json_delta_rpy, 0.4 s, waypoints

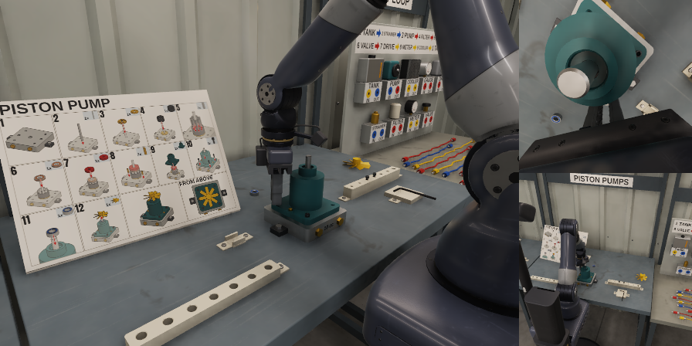R 451 54 56, 0 0 -100, -79 61 0, 13. Base. Camera -19 519 352, 70 -62 -34, -66 -75 1

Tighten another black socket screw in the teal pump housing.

{"arm": {"position": {"x": -1.6, "y": 0.8, "z": 0.2}, "rotation": {"roll": 0.0, "pitch": 0.1, "yaw": 27.8}, "grip": 0.00}}
